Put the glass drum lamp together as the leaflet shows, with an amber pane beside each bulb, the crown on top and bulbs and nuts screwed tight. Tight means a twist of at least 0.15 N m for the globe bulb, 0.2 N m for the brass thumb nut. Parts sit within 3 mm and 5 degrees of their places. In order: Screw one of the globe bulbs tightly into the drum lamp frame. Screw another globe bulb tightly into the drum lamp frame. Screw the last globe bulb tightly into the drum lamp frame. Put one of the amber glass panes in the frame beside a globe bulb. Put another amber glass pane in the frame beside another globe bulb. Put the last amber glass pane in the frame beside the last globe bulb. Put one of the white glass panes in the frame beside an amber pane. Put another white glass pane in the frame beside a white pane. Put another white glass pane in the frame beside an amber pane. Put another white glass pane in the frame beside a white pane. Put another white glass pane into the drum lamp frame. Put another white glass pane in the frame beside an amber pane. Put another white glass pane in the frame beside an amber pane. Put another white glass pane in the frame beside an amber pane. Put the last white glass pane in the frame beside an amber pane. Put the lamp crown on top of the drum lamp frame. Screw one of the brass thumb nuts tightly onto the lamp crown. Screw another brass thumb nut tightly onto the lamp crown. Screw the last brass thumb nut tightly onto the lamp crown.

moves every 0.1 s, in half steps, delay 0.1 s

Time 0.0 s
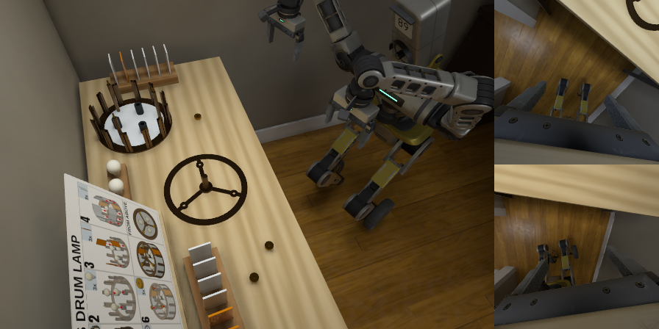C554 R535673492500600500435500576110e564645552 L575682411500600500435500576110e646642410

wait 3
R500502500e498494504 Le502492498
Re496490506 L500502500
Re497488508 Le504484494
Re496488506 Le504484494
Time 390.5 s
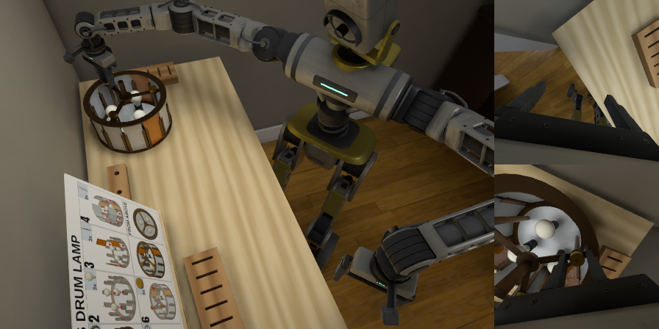C554 R386704482500600500414500551036e457646494 L568683303500600500410499544110e635618329

R500498502500398500500
R500500500500398500500
R500502498500398500500
R500500500500398500500
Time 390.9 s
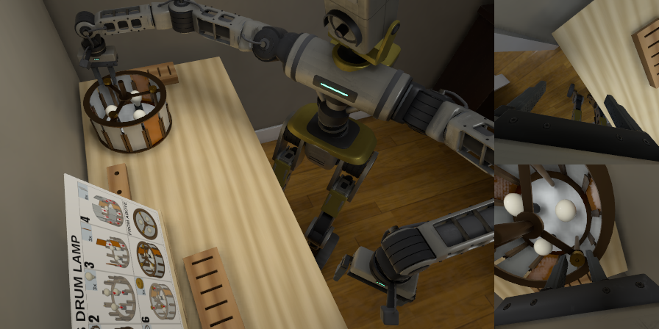C554 R386704482500600500403500476036e457646494 L568683303500600500410499544110e635618329

R500500500500398500500
R500500500500398500500
R500500500500396500500
R500500500500396500500
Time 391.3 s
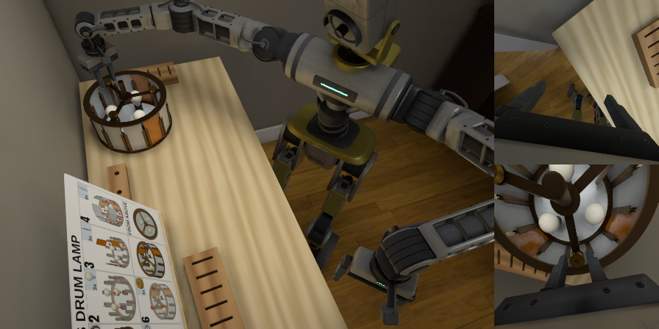C554 R386704482500600500446500416036e457646494 L568683303500600500410499544110e635618329

R500500500500398502500
R500500500498398502500
R500500502500398500500
R500500500500398500500
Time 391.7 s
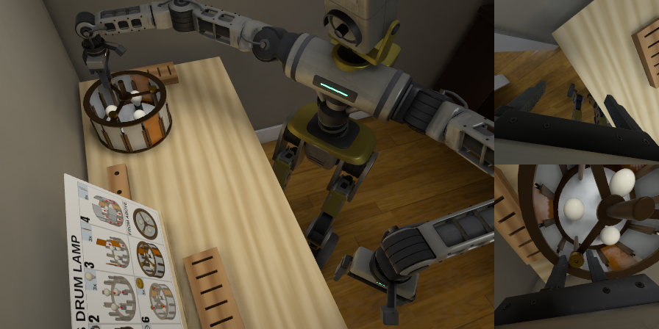C554 R386704482500600500520500402036e457645494 L568683303500600500410499544110e635618329

R500500498500398500500
R500500500500396500500
R500500500500396500500
R500500500500398500500
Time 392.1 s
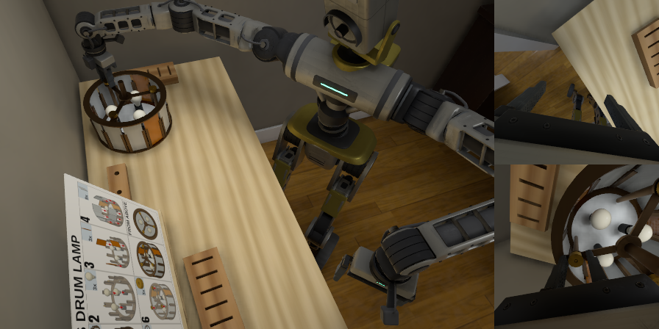C554 R386704482500600500583500444036e457646494 L568683303500600500410499544110e635618329

R500500500500398500500
R500500500500398500500
R500500500498404500500
R500500500500438500500
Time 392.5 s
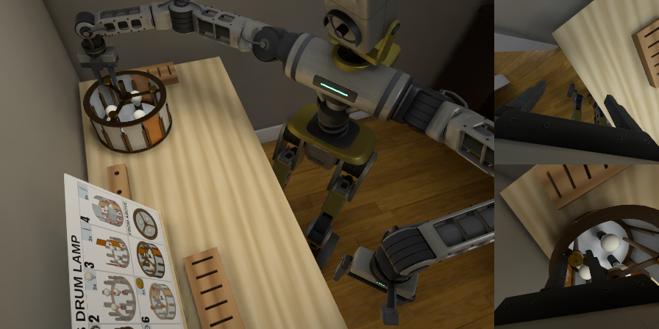C554 R386704482500600500599500517036e457646494 L568683303500600500410499544110e635618329

R500500500500478500465
R500500500
hold
hold
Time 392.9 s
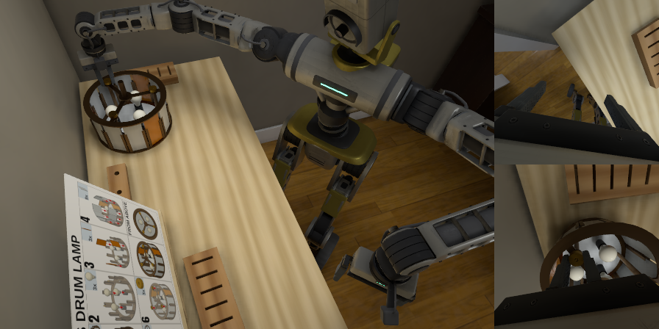C554 R386704482500600500590500543025e457646494 L568683303500600500410499544110e635618329

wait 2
R502500502500542500500
R502500502500586500500
R502500502500602500500
R502500502500604498500
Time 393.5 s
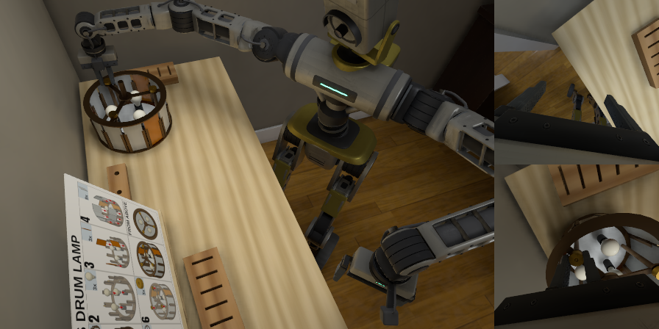C554 R385704482500600500599500514025e457646494 L568683302500600500410500544110e635618329

R502500502500604498500
R502500502500604498500
R504500502500604498500
R504500502500604498500
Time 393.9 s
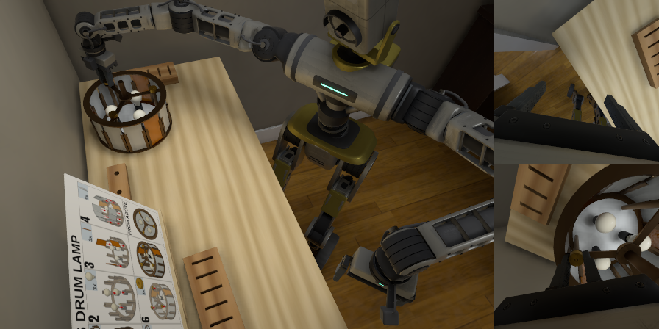C554 R385704482499600500581500442025e457646494 L568683302500600500410500544110e635618329

R504500502500604498500
R504500500500604498500
R504500500500604498500
R504500500498604498500
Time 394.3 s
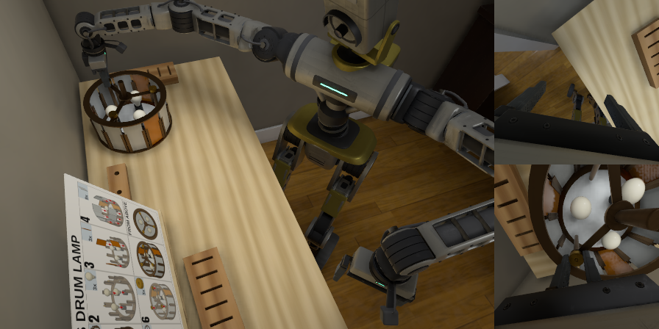C554 R385704482499600500518500402025e457646494 L568683303500600500410500544110e635618329

R506500500498604498500
R506500500498604498500
R504500498498604498500
R504500498498600498500
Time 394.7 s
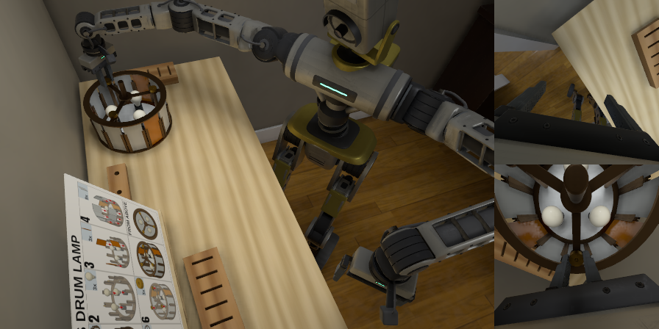C554 R385704482499600500445500416025e457646494 L568683303500600500410500544110e635618329

R504500498498584498500
R504500498498568498500
R504500498498560498500
R504500498498558498500
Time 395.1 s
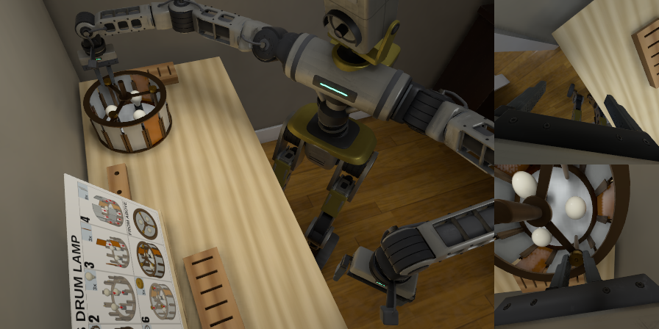C554 R385704482499600500407500464025e457646494 L568683303500600500410500544110e635618329

R504500498498558498500
R504500498498558498500
R502500498500560498500
R502500498500558498500
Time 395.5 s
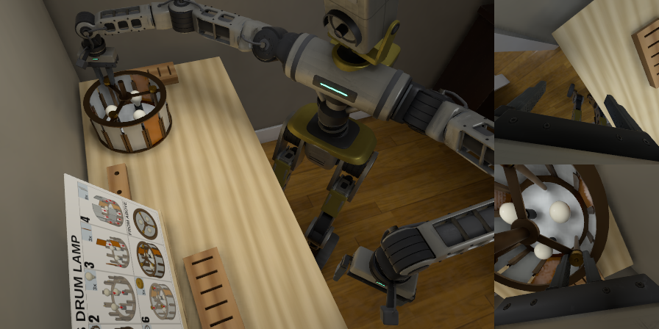C554 R385704482500600500400500504025e457646494 L568683303500600500410500544110e635618329

R502500498500538500500
R502500500500516500500
hold
hold
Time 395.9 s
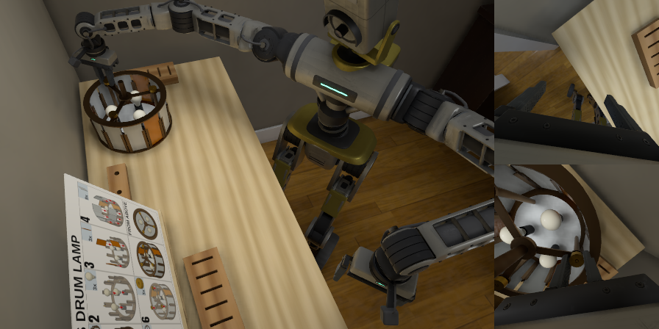C554 R385704482500600500404500529026e457646494 L568683303500600500410500544110e635618329

R500500500500500500500
hold
hold
hold
R502500500500500500511
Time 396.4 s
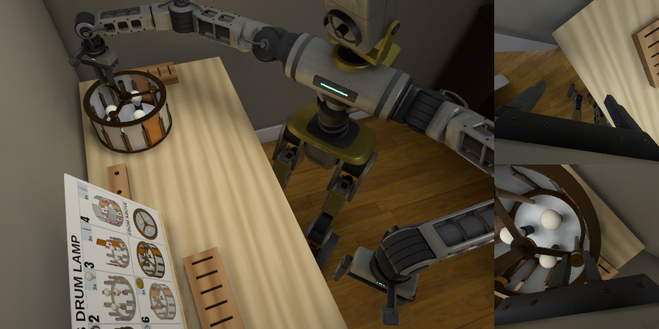C554 R385704482500600500404500530026e457646494 L568683303500600500410499544110e635618329

hold
R502498502
R500496500
R500482500
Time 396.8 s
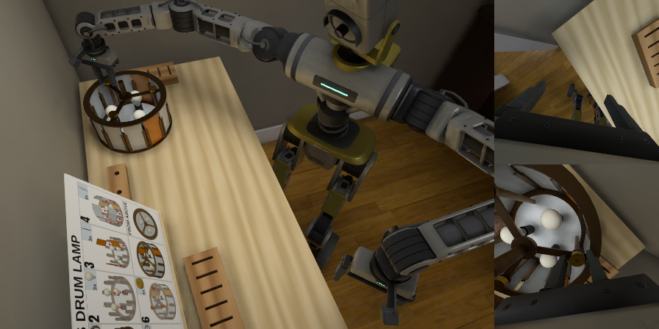C554 R386704482500600500405500530037e457646494 L568683303500600500410499544110e635618329

R502464498
R506440496500496500500
R513424491500494500534
R530420476500486500500
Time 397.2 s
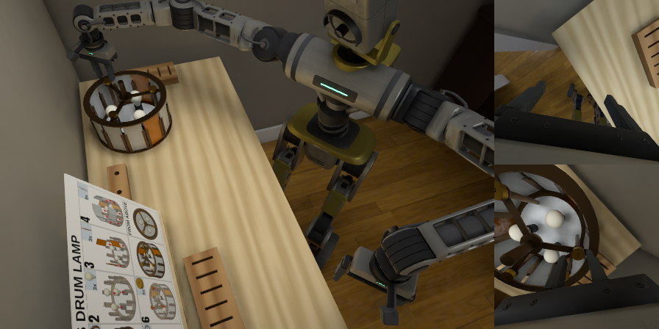C554 R386697482500600500404500529037e457644495 L568683303500600500410500544110e635618329

R553426458500478500500
R574448444500470498500
R587470435498466498500e539442535
R593486431498462498500e536460531
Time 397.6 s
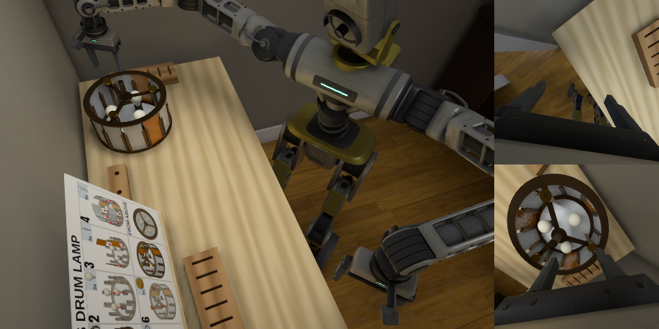C554 R396681473499600500401499514071e463630502 L568683303500600500410500544110e635618329

R595492429498462498500
R597496427500462498500
R595500427500462498500
R595500425498462498500
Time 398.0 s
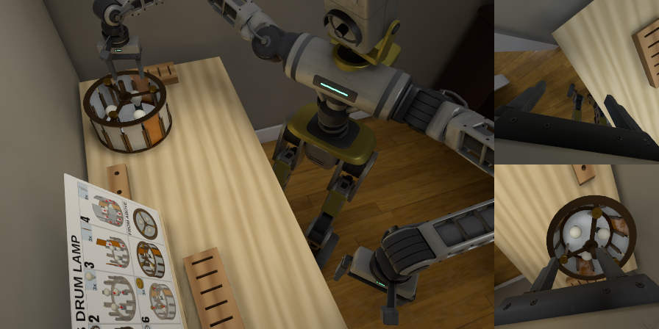C554 R417679458499600500401500486071e470622507 L568683303500600500410500544110e635618329

R595500425498462498500
R595500427498460498500e487516493
R593500427500460498500e475532488
R589500429500462498500e464544477
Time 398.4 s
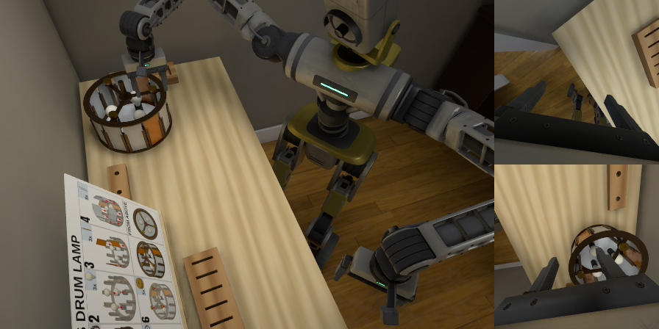C554 R437679443500600500409500458071e470622507 L568683303500600500410500544110e635618329

R583502434498466498500e457556467
R568506445498472500500
R553510458498478500500
R530518476500488498500
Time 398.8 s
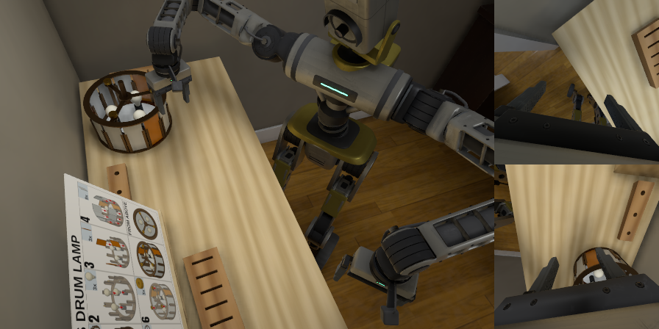C554 R454679429500600500422499437071e461634500 L568683302500600500410499544110e635618329

R513520489500494498500
R504514498
hold
hold
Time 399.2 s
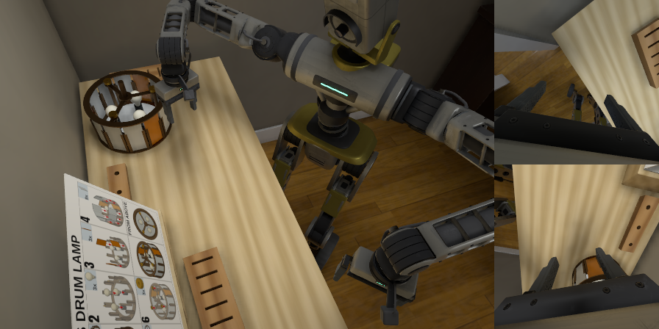C554 R459683426500600500427500432071e459639497 L568683303500600500410500544110e635618329

hold
hold
hold
hold
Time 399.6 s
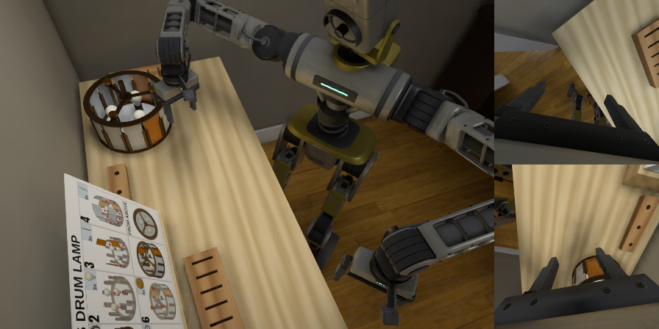C554 R458683426500600500427500432071e459639497 L568683303500600500410499544110e635618329

hold
hold
hold
hold
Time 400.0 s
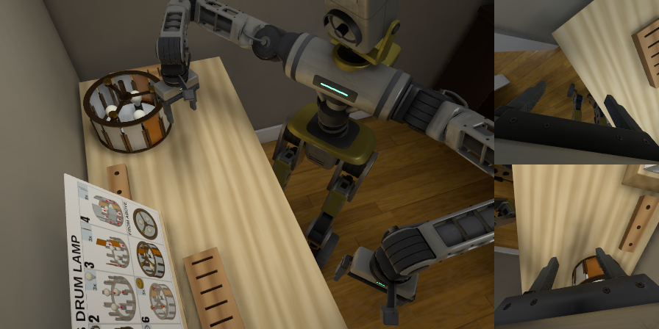C554 R458683426500600499427500432071e459639497 L568683303500600500410499544110e635618329

done
